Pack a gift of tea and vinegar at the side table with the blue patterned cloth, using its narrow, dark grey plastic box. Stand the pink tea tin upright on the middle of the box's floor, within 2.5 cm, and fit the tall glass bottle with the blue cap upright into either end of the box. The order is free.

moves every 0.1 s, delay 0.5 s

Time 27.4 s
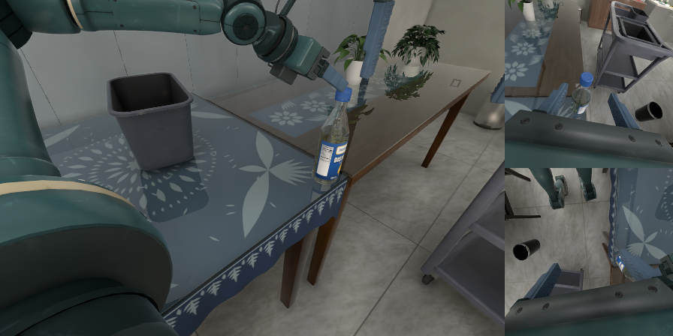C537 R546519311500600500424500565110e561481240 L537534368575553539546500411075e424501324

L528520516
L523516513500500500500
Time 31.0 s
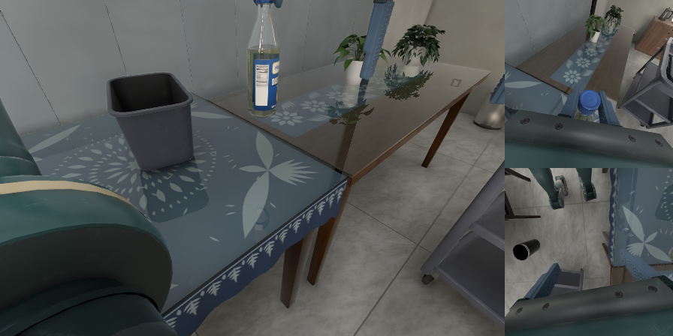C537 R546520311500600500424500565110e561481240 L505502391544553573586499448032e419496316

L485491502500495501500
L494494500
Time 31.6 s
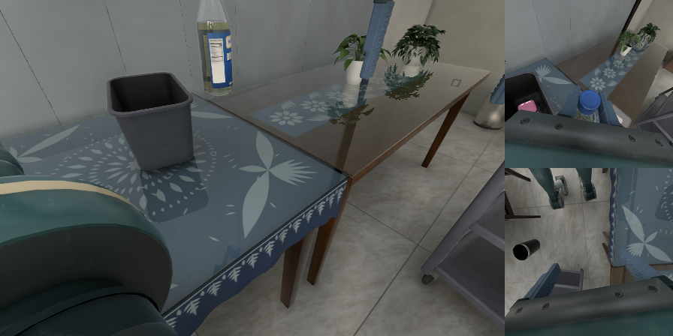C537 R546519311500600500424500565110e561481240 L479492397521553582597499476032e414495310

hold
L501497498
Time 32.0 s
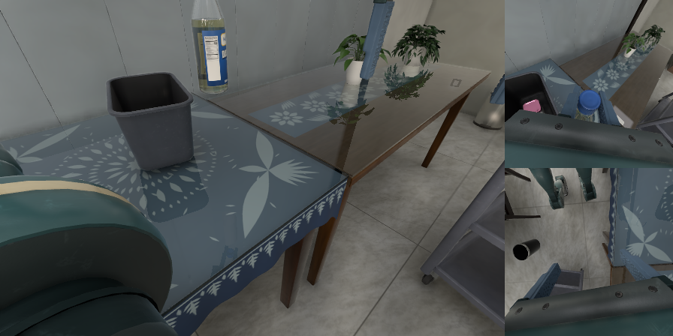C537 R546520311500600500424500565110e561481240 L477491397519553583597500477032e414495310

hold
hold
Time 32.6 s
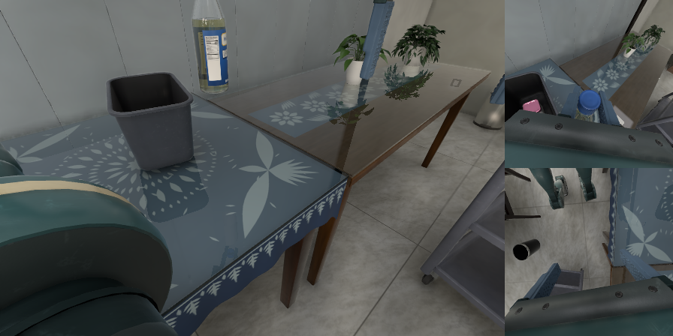C537 R546520311500600500424500565110e561481240 L478491397519553583597500477032e414495310

L457497506501488500500
L451497507500487501500
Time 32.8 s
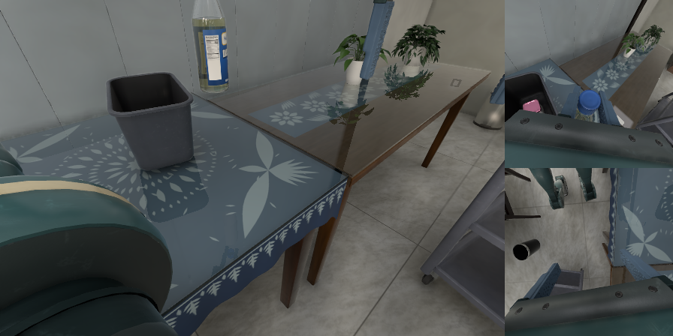C537 R546520311500600500424500565110e561481240 L478491397519553583597500477032e414495310

L447498508500486501500
L447500508500486500500
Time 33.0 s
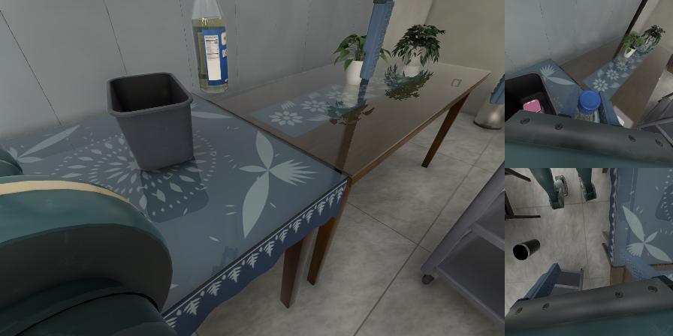C537 R546520311500600500424500565110e561481240 L475491397518553583598500479032e413496310

L449505507500486500500e490509495
L457518505500488500500e486517497
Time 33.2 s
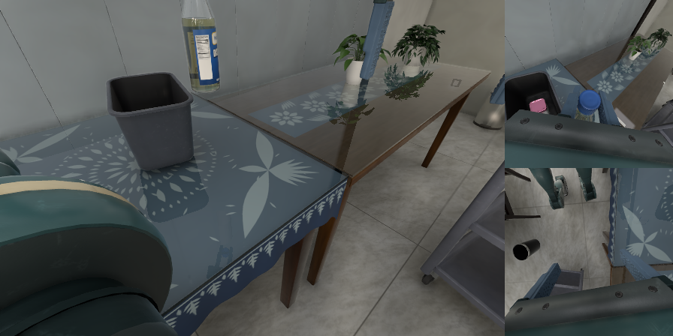C537 R546520311500600500424500565110e561481240 L467491399511553584599500487032e410497309

L466531503501491500500e483527501
L481542502500495500500
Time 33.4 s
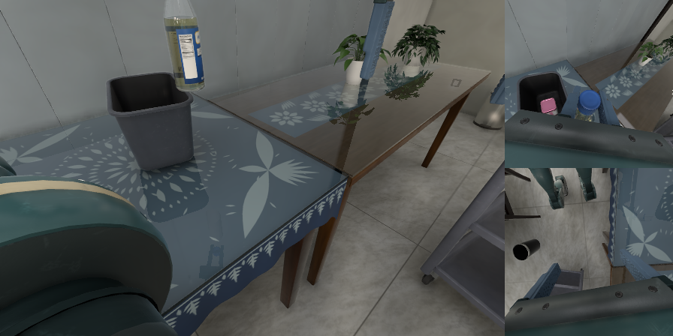C537 R546520311500600500424500565110e561481240 L459491400505553585600500494032e409498308

L493547500
L500548498
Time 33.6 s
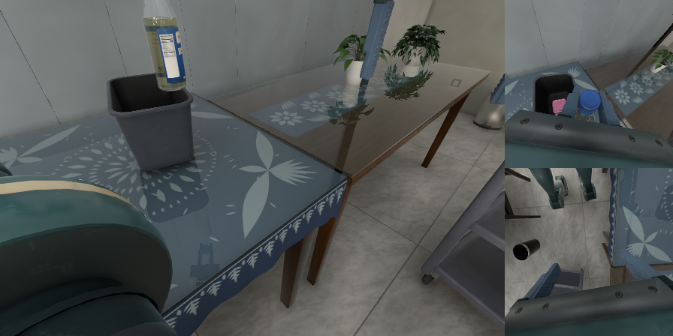C537 R546519311500600500424500565110e561481240 L444492403494553584600500507032e406502307

L501549498e488523494
L501547498
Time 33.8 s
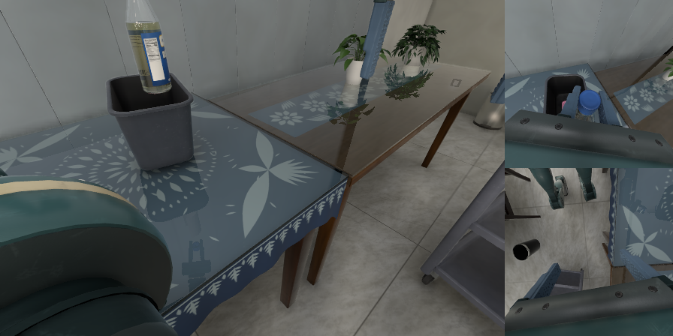C537 R546519311500600500424500565110e561481240 L437495404488553584599500514032e404504307

L500546496
L500541496
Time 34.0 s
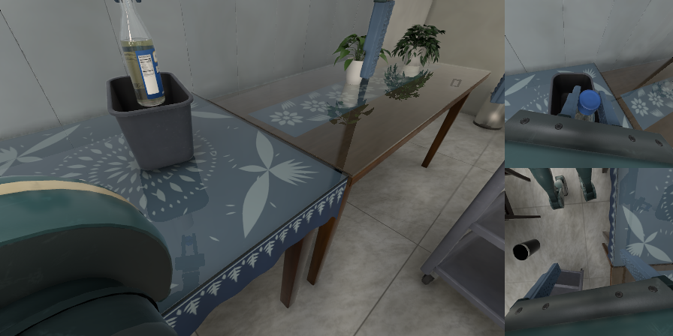C537 R546519311500600500424500565110e561481240 L432507405484553583598500519032e398517308

L500533498
L500522498
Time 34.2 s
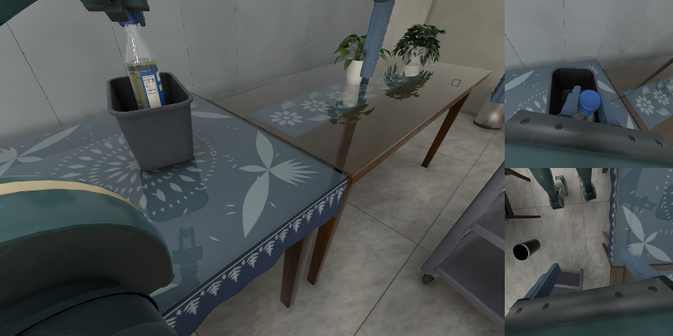C537 R546519311500600500424500565110e561481240 L432519405484553583598500519032e395523307

L500514498499500500500
L500508498
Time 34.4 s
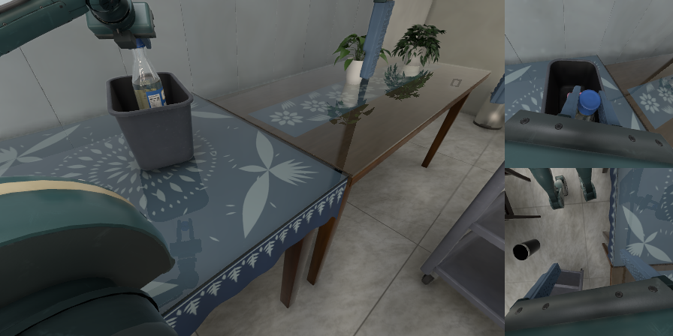C537 R546519311500600500424500565110e561481240 L432530405484552584598500519032e393522304

L500504499
L500502499
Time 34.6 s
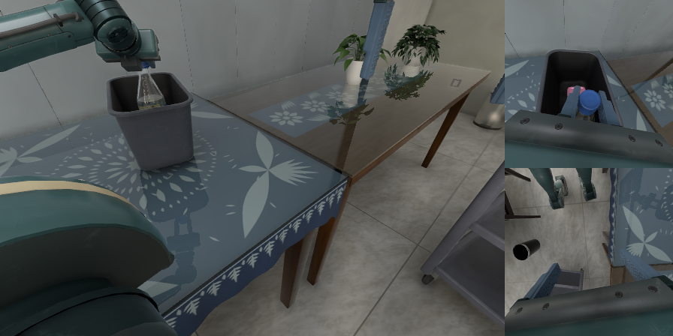C537 R546519311500600500424500565110e561481240 L432538405484553584598500519032e393522303

hold
hold
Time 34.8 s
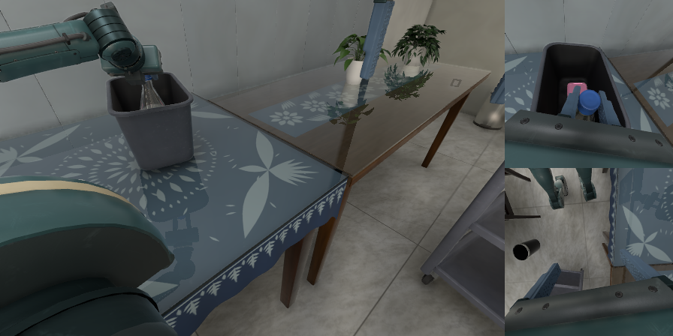C537 R546519311500600500424500565110e561481240 L432544405484553583598500519032e392521302

L500502500500500500526
L501500499500500500540
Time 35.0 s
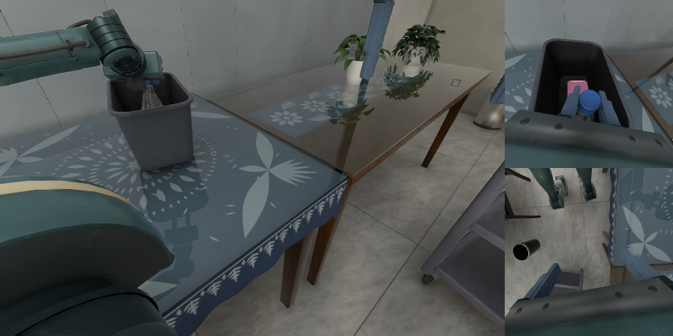C537 R546519311500600500424500565110e561481240 L432546405484553583598500519032e392521301

L502495494500500500540
L503491487499500500540
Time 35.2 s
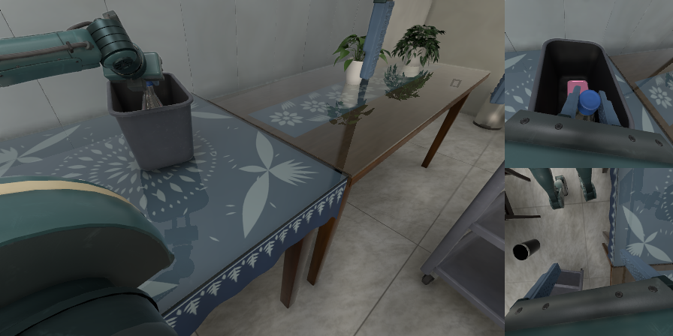C537 R546519311500600500424500565110e561481240 L432546405484553584598500519032e392521302

L504485477499500500540
L506480470500500500540
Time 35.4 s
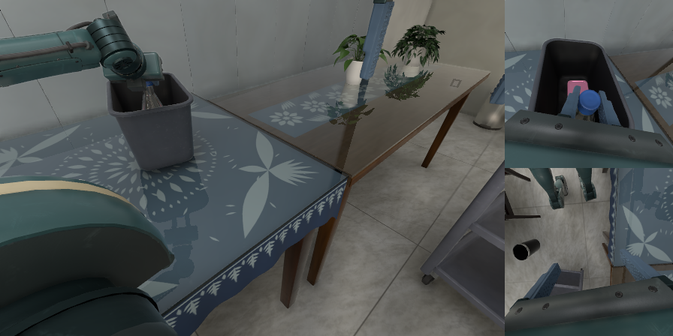C537 R546519311500600500424500565110e561481240 L432546405484553584598500519034e392521302

L507476465500500500535e494493480
L507477464
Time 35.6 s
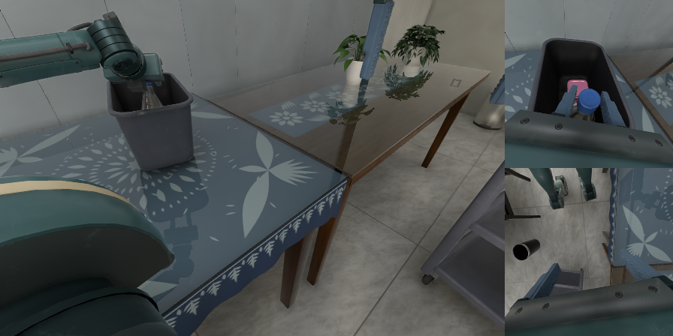C537 R546519311500600500424500565110e561481240 L432546404484553584598500519052e392521301

L506479468
L505483474
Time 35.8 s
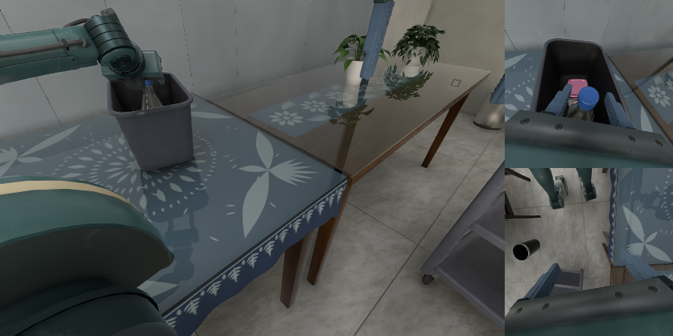C537 R546519311500600500424500565110e561481240 L433543401484553583598500519070e391519298

L504488482
L503492488
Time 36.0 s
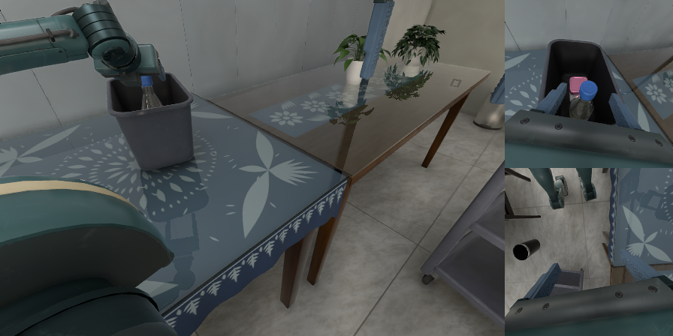C537 R546519311500600500424500565110e561481240 L434538394484553583598500519088e390517293

L501496494
hold
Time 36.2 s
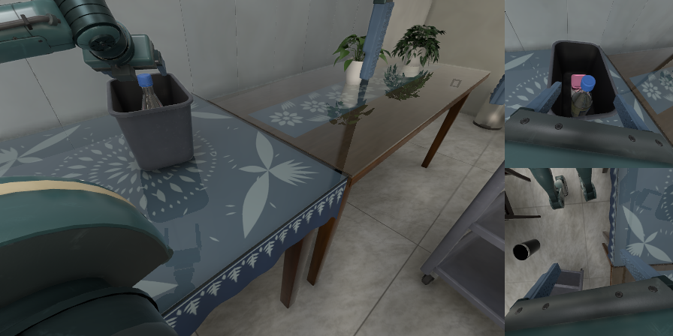C537 R546520311500600500424500565110e561481240 L436533385484553583598500519106e389516289

hold
hold
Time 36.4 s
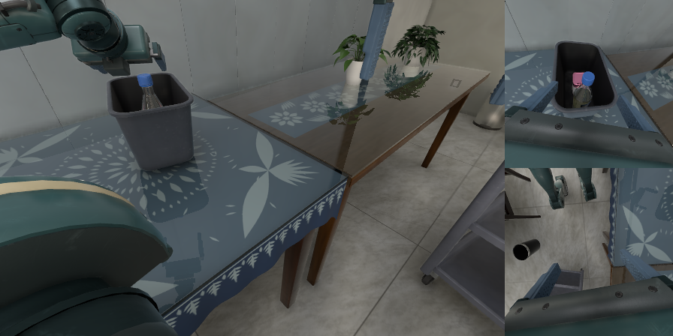C537 R546520311500600500424500565110e561481240 L437531381484553583598500519110e388515288

hold
hold
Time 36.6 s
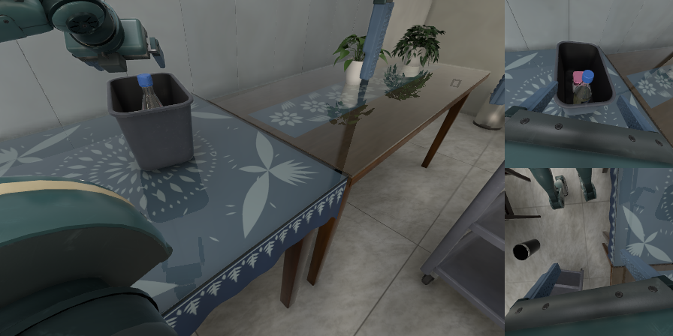C537 R546520311500600500424500565110e561481240 L437528378484553583598500519110e388515286

L500500501
hold
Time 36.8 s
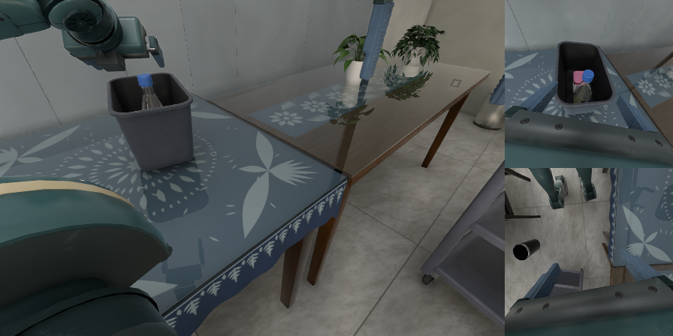C537 R546520311500600500424500565110e561481240 L437528378484553583598500519110e388515286

L500500501
hold
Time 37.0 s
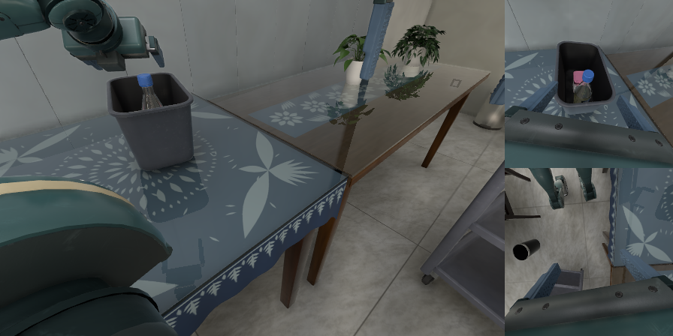C537 R546520311500600500424500565110e561481240 L437528378484553583598500519110e388515286

hold
hold
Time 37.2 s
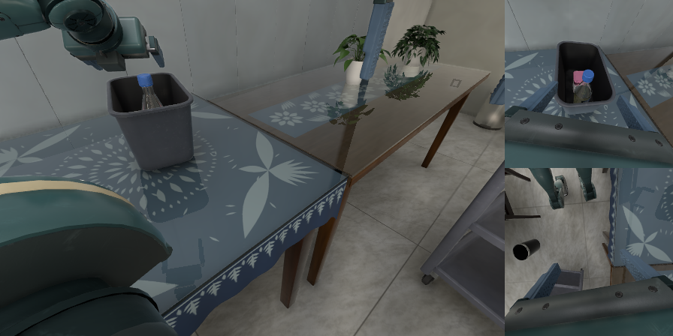C537 R546520311500600500424500565110e561481240 L437528378484553583598500519110e388515286

hold
hold
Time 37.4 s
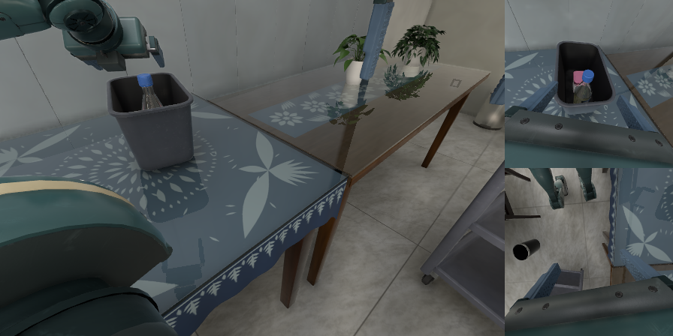C537 R546520311500600500424500565110e561481240 L437528378484553583598500519110e388515286

done
